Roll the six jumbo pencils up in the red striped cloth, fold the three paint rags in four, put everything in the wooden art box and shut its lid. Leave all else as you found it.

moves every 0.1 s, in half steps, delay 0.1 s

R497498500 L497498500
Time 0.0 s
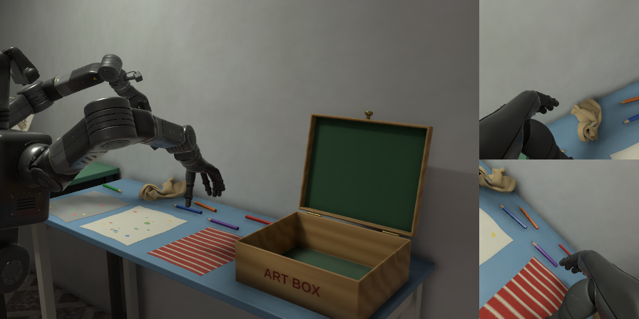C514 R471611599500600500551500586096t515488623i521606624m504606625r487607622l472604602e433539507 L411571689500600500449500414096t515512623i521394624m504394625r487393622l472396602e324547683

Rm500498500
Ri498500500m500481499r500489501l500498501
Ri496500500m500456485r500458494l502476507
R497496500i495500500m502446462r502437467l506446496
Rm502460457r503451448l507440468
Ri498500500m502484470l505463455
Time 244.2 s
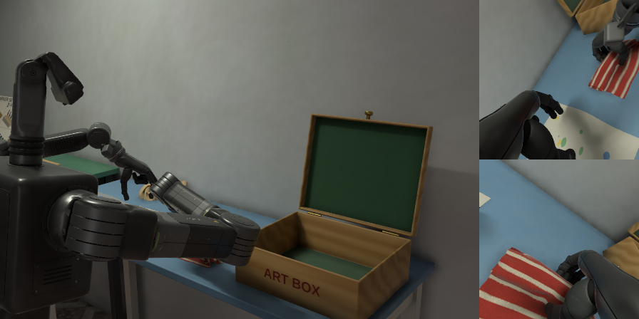C514 R470643586500600500579500561045t515518624i521578625m504578625r487576621l472575609e497604507 L421617624500600500404500473060t515491625i524416625m506416626r490460566l479461559e322580603

hold
Rt500509499i500495500m500497500r500499500
Rt500507499i500496500
hold
Rt500509499i500495500l501499500
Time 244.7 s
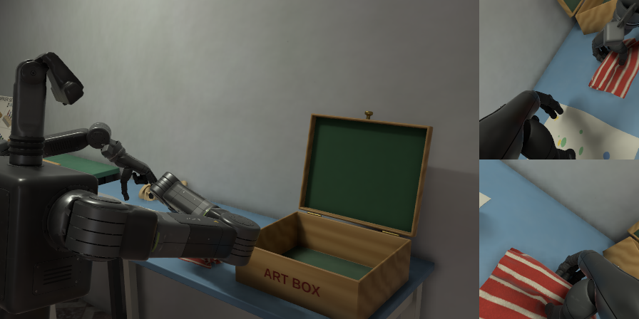C514 R470643586500600500579500561046t515517624i521578625m504578625r487576621l472574609e497604507 L421617624500600500404500473060t515491625i524416625m506416626r490460566l479461559e322580603

Rt501511499i500494500
Rt501512498m500496499
Rt501513498i500493499m500495499
Rt501514498i500492499
hold
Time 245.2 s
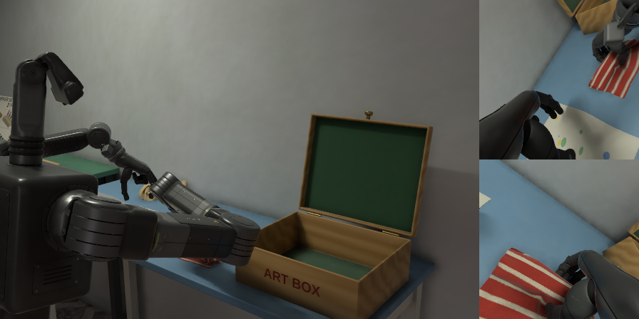C514 R470643586500600500579500561044t515518624i521577625m504577625r487575621l473573609e497604507 L421617624500600500404500473060t515491625i524416625m506416626r490460566l479461559e322580603

hold
Rl500499500
hold
hold
R503498498
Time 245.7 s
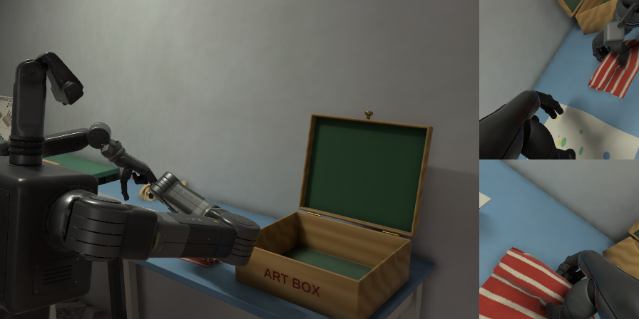C514 R470643586500600500579500561044t515518624i521577625m504577625r487575621l473573609e497604507 L421617624500600500404500473060t515491625i524416625m506416626r490460566l479461559e322580603

R503492498
R504486499
R506484501t500508499i500495500l500499500
R506482501502500496500
R506480501504500495500t500503500i500497500m500497500l500497500
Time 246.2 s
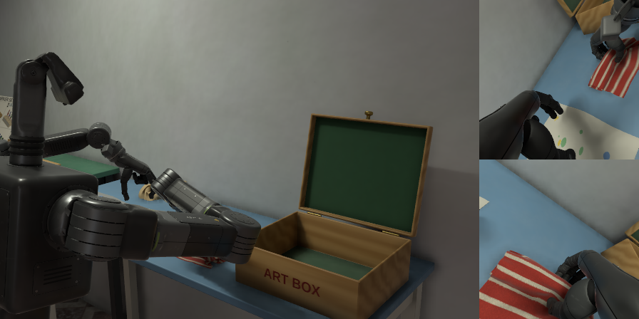C514 R471640587500600500579500561032t516526623i521572625m504573624r487575621l473572609e497603507 L421617624500600500404500473060t515491625i524416625m506416626r490460566l479461559e322580603

R507478502507500492500t500503499i500497499m500497500l500497500
R508480504507500492500t500505499i500496499m500497500l500497500
R507480502507500492500t500506499i500496499m500497500r500499500l500498500
R507480502507500492500t499495502i500501501m500500501l500503500
R506486501t499496502i500502501r500493500l500499500
